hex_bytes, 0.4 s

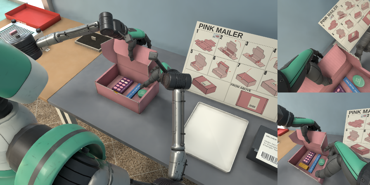R 7 617 669, -63 71 31, 45 1 89, 53, tips 15 -1 124, 15 92 126, 7 44 75, -10 40 66, -21 39 60. L -22 604 816, 12 99 8, -78 14 -61, 55, tips 15 0 125, 15 -94 125, 6 -47 69, -10 -40 66, -21 -39 59. Base. Camera 783, -4 72 69, 100 5 0

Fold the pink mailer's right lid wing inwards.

7C78047C680080080073D8008008007FE80D7FB80080080080080080080080080080481774581B7F57956F080C8057FD800800800800800800800800800800800800800800800
